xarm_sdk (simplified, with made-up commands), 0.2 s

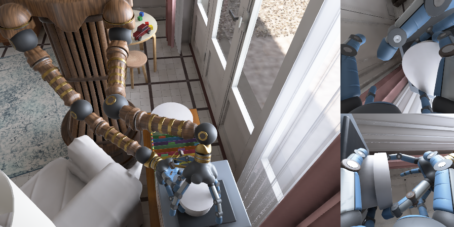R 857 501 487, 72 65 23, 35 -63 69, 195, tips 0 -112 178, 103 0 179, 0 104 179, -108 2 178. L 944 501 505, 60 -17 -78, -73 -51 -44, 195, tips 0 122 170, 116 0 175, 0 -115 175, -121 -3 172. Camera 1308 334 1492, -64 10 -76, 13 99 2
right.set_servo_cartesian([857.4, 501.2, 486.7, 72.0, -43.3, 144.5])
right.set_gripper_position(850)
right.move_thumb(0.0, -112.4, 177.7)
right.move_index(103.0, 0.1, 179.3)
right.move_middle(-0.1, 104.4, 179.2)
right.move_ring(-108.3, 1.9, 178.1)
left.set_servo_cartesian([943.7, 501.2, 505.1, -150.5, -25.6, -68.8])
left.set_gripper_position(850)
left.move_thumb(0.0, 121.8, 170.5)
left.move_index(115.7, -0.2, 174.6)
left.move_middle(0.1, -115.4, 174.5)
left.move_ring(-120.9, -2.6, 171.9)

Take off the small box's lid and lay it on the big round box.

right.set_servo_cartesian([857.5, 501.8, 487.0, 71.5, -43.4, 144.8])
right.set_gripper_position(809)
right.move_thumb(0.0, -104.4, 180.7)
right.move_index(96.0, 0.1, 181.3)
right.move_middle(-0.1, 97.4, 181.2)
right.move_ring(-98.3, -1.1, 181.1)
left.set_servo_cartesian([943.3, 501.2, 505.2, -150.8, -25.8, -68.3])
left.move_thumb(0.0, 113.6, 174.5)
left.move_index(105.5, -0.2, 178.4)
left.move_middle(0.1, -105.5, 178.3)
left.move_ring(-108.4, 2.5, 176.8)
